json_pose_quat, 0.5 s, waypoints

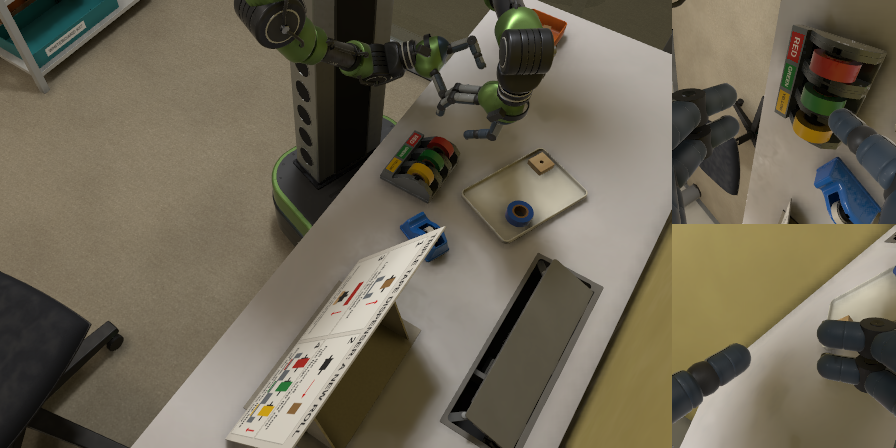R 292 46 142, 95 30 -2, 23 -77 -59, 39, tips 0 -29 130, 12 27 131, -12 27 131. L 363 -85 168, -57 -24 -78, 70 35 -62, 60, tips 0 39 146, 12 -39 146, -12 -37 146. Base. Camera 888 -790 1127, -42 33 -85, 61 79 0
{"right": {"position": [0.292, 0.046, 0.142], "rotation": [0.319, -0.703, 0.117, -0.625], "gripper": 0.039, "thumb": [0.000, -0.029, 0.130], "index": [0.012, 0.027, 0.131], "middle": [-0.012, 0.027, 0.131]}, "left": {"position": [0.363, -0.085, 0.168], "rotation": [0.190, -0.501, -0.800, 0.271], "gripper": 0.060, "thumb": [0.000, 0.039, 0.146], "index": [0.012, -0.039, 0.146], "middle": [-0.012, -0.037, 0.146]}, "base": [0.000, 0.000, 0.000]}

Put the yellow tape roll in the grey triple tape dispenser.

{"right": {"rotation": [0.319, -0.702, 0.117, -0.626]}, "left": {"position": [0.362, -0.084, 0.169], "rotation": [0.193, -0.501, -0.799, 0.271]}}
